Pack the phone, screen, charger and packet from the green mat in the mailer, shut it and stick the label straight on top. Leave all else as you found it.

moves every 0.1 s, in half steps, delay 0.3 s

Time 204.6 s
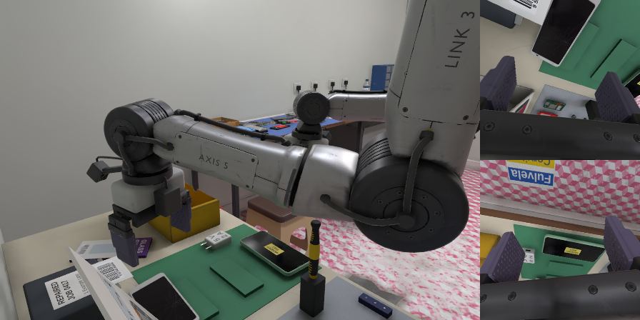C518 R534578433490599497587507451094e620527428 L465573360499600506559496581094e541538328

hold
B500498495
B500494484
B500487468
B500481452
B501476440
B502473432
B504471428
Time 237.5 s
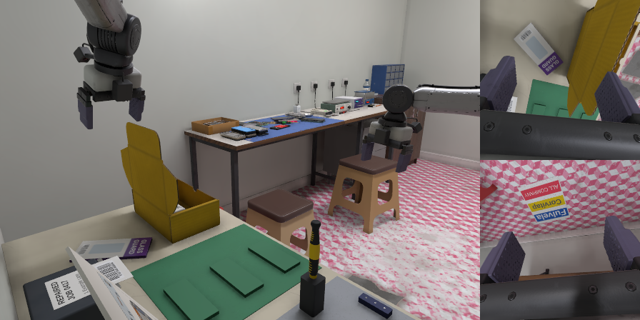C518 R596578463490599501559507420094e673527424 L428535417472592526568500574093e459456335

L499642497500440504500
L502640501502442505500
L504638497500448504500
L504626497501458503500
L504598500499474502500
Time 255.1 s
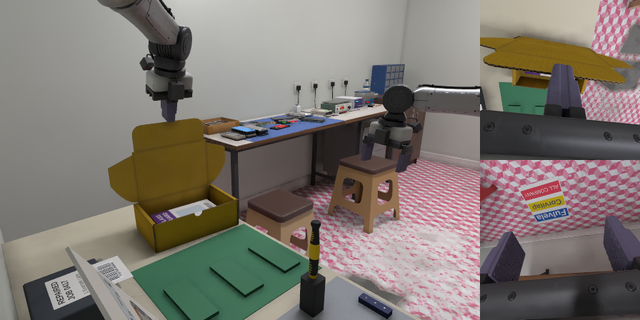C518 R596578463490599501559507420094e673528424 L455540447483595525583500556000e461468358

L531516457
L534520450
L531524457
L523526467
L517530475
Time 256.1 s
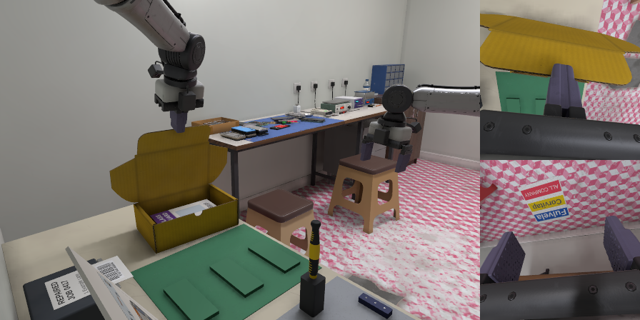C518 R596578463489599501559507420094e673528424 L462544436482595526583500556000e460466350

L498556504
L494556508
L493550510
L496524504
L501492498
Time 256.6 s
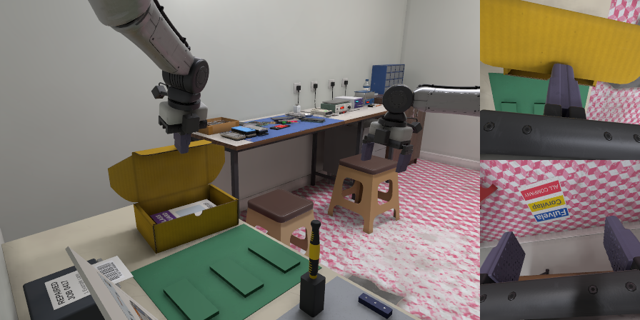C518 R596578463490599501559507420094e673528424 L463556434483595526583500556000e461471352

L503458495
L501432498
L494410508
L491404513
L492434512
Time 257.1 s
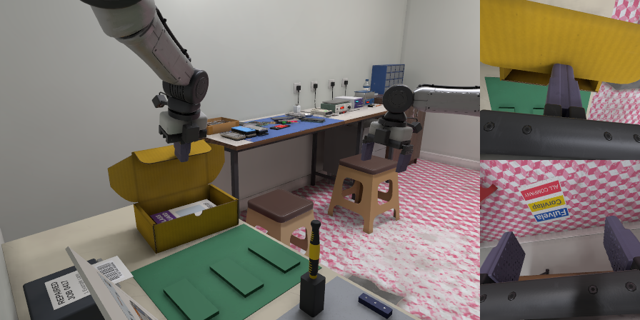C518 R596578463490599501559507420094e673528424 L463559434483595525583500556000e462473353

hold
hold
hold
L518498505
L545496509
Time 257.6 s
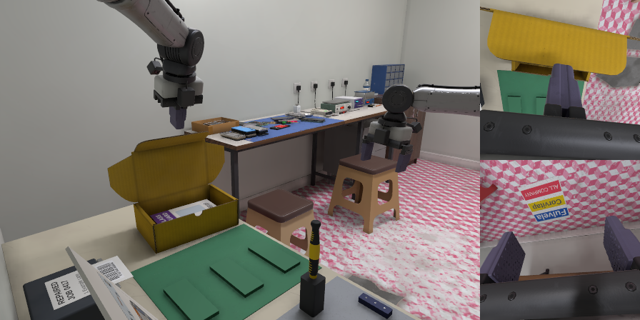C518 R596578463490599501559507420094e673528424 L462541436483595525583500556000e460466350

L579492517e503506526
L605490522
L625488527
L632490526
L634488527
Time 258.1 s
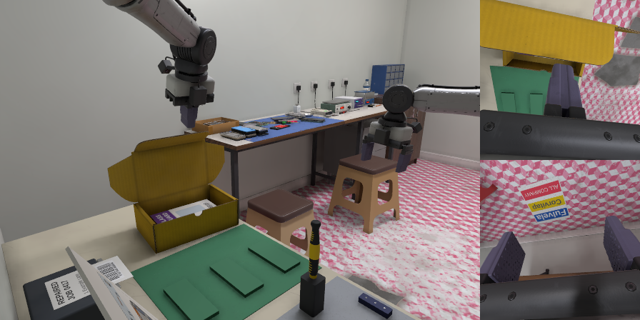C518 R596578463490599501559507420094e673528424 L470541438483595525583500556000e460467352

L634488527
L636488528502496496500
L636488528505488494500
L635488530512478490500
L635488530517468484500
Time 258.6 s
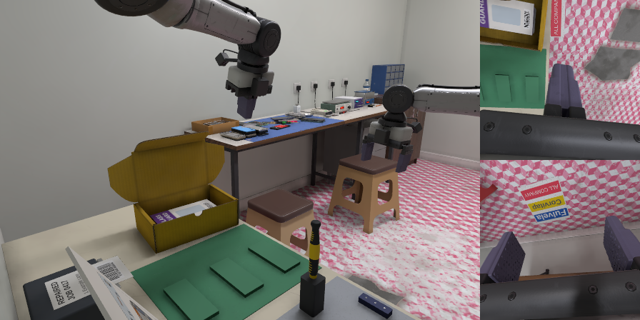C518 R596578463490599501559507420094e673527424 L505537445483595526583500556000e465476368

L635488530522460480500
L633488529522456480500
L629488529521460481500
L619488526518466482500
L588490520513478488500
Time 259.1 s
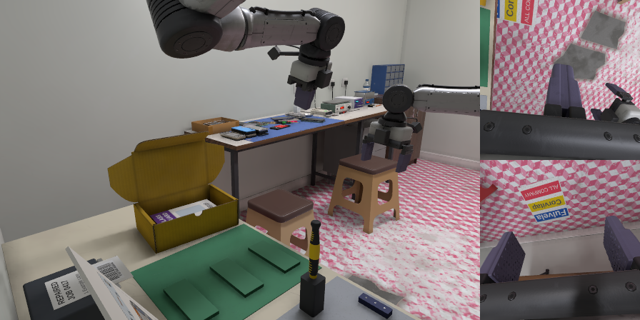C518 R596578463490599501559507420094e673527424 L540534452486593533567484573000e480490389

L559494512505488494500
L529498505
L510500503
hold
hold
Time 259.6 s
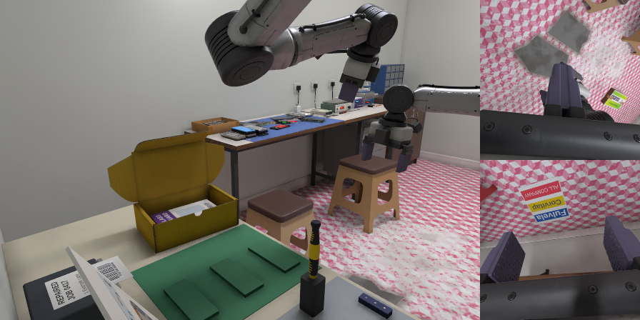C518 R597578463490599501559507420094e673527424 L567531458488590542543467584000e500501402

B500501501
B498505509
B494513525
B490523542
B487531556
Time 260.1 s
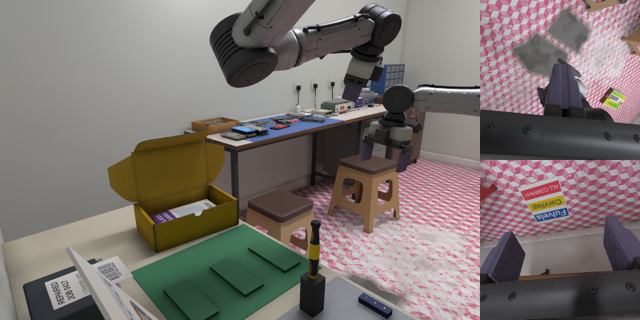C518 R596578463490599501559507420094e673527424 L568531458488590542543467584000e501502403

B486537565
B488539568
B490538565
B493533557
B496525544
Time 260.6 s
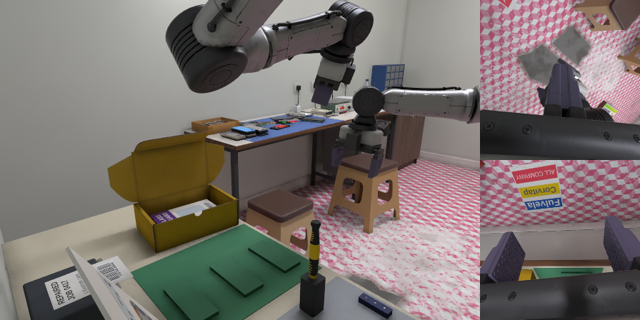C518 R569578451490599500571507430094e651527424 L542531441482590539529467590000e484502376

B498515527
hold
L506500503
hold
hold
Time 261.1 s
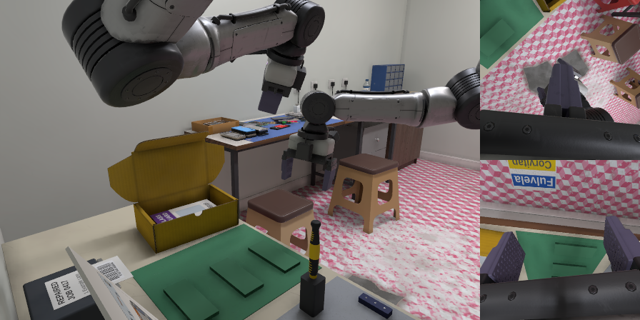C518 R537578433490599498583507444094e623527422 L512531418475590535512467594000e468502344

hold
hold
hold
R487496515504490499470 L490490498499488496540
R472492535509476497500 L475482496497474491540
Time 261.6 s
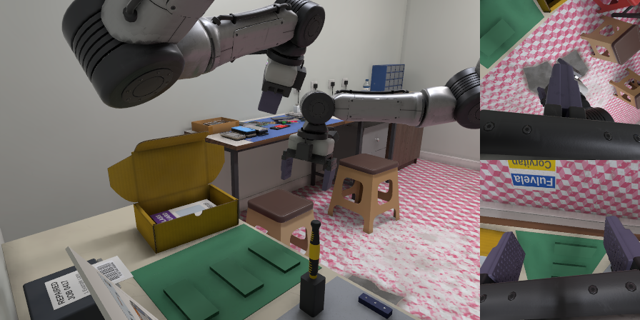C518 R537578433490599498583507444094e623527422 L513531419475590535512467593000e468502344

R449484562517458495500 L441492496496456484540
R433478580521444494500 L407512492495442480540
R423474590524436494500 L383528487495434477540
R420474595526432495500 L376536488496434476540
R419474598528432498500e420434537 L373540488499432476537
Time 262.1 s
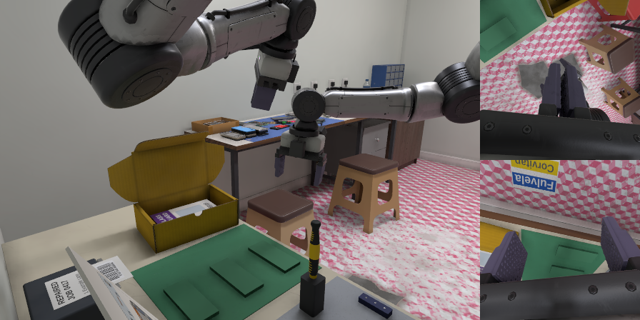C518 R532577440492600502591508460083e616524427 L507529418475592529493468595009e467502343

R418474597528432504500e426436529 L374540489502432476500
R420474593527434505500e429440518 L374538489508432476500
R423476584525438506500 L373538491510432479500
R439480566520450506500 L373538491512432481500
R458486546514466506500 L373538494515432481500
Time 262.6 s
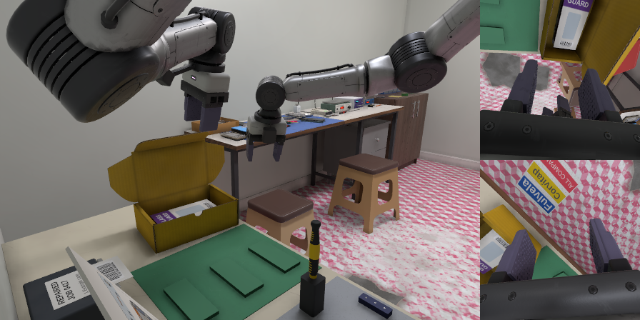C518 R511570465488597521597508521064e594508437 L475538415483598514434479572054e463503330

R480494522508482503500 L373540494516432482500
L373540494519432485500
R500502500 L374538498522434488500
L377540501523434489500
L392550514524434494500
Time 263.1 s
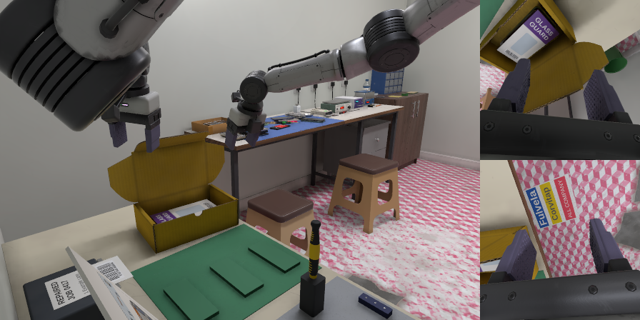C518 R498565481475593528582505557064e581498437 L441548413494598517402491517064e463504326

L414558529521438496500
L445554535516454499500
L468534533510470502500
L484516521506484503500
hold
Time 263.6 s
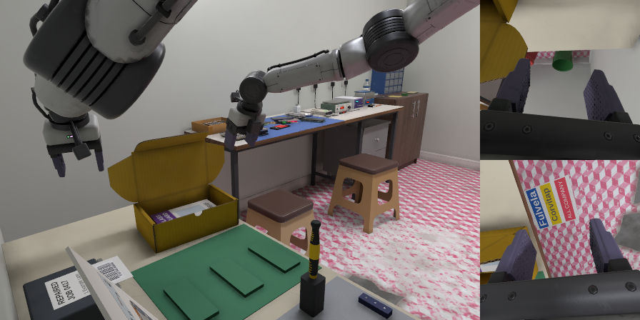C518 R497566481475592529582505558064e581498437 L411561415489594531409503458064e465502337

hold
hold
hold
hold
hold
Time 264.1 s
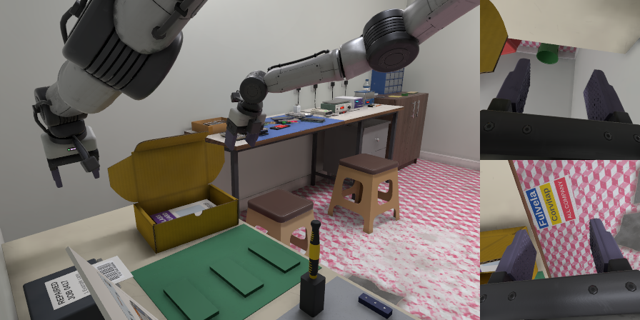C518 R497566481475592529582505558064e581498437 L407566419484593534416505445064e467499346

L501498501
hold
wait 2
R489500491 L510500507
R479500484 L519500512
R481500482 L521500510
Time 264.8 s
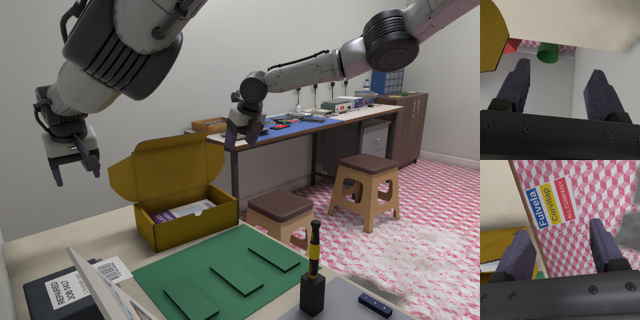C518 R497566481475592529582505558064e581498437 L407566420484593534416505446064e467500346

R489500488 L515502505
R499500490 L513500499
R503500489 L511500495
R506502486 L510500490
R506502483 L512502489
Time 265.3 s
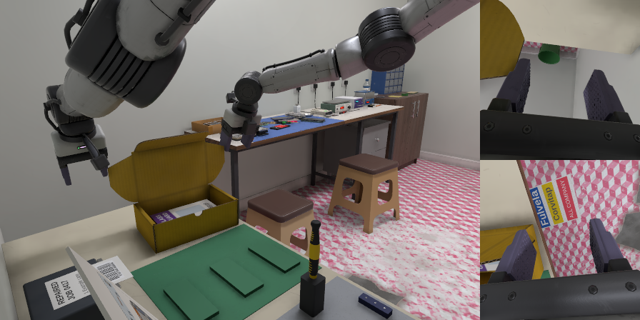C518 R494566477475592529582505558064e577497435 L411566422484593534416505446064e468502345

R505500482 L513500488
R505500482 L514500489
R503500480 L516500491
R502500479 L519500491
R501500475 L521500491
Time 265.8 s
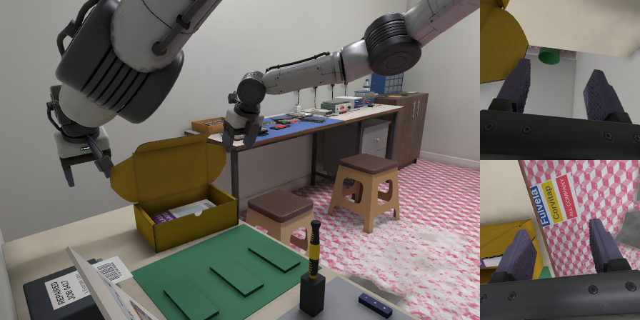C518 R496566474475592529582504557063e581500436 L414566419483593534416505445064e469505339

R501500472 L524500491
R497502467494498505500 L530502494506502495500
R492502466493498510500 L534504495507502490500
R491504464493500513500e514512500 L534504498507500487500
R490506466493500513500 L535506500507500487500
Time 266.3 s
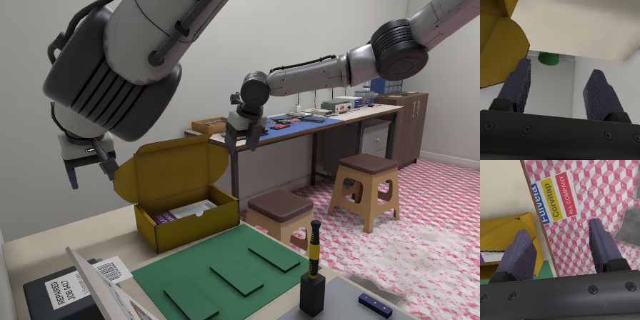C518 R498566469475592529582504557063e585503436 L418566415483593533416504445063e469508332

R485508467493500513500 L537508504510500488500
R480508467491500511500 L538508505510500488500
R475506468493500510500 L535506511507500490500
R474502475494500508500 L534504515504500493500
R476502481 L526502516504500496500
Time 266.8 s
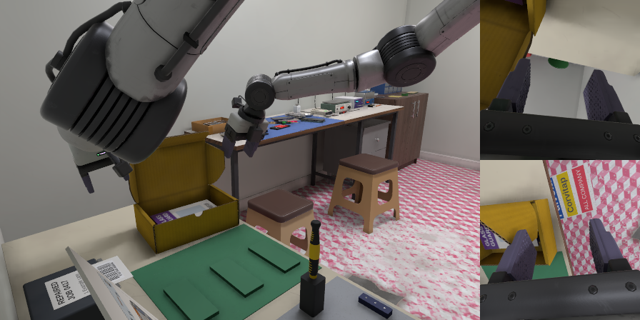C518 R495567460465591522581517557064e589506436 L427567414493591540417517446064e471512326

R482500487 L519502515
R500500500 L499502501
R522498518501498499500 L475500488499500501500
R539496538506498492500 L451496477494500508500
R541496552507502487500 L438496481490498512500
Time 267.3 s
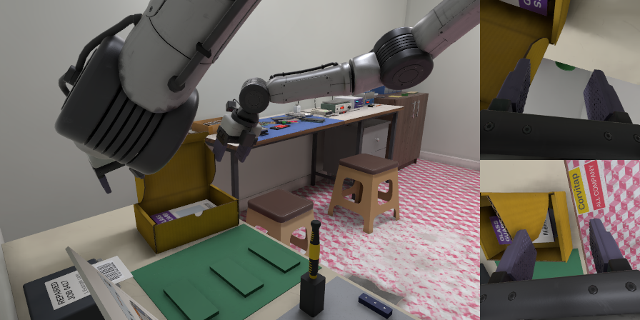C518 R490568455461590519580522556064e586507432 L434568417497590544418523447064e474515326

R521506557501506499500 L438506498497494503500
R500520552494510511500 L451518518507490490500
R495518532494508511500 L474516519
L491506508503496497500
hold
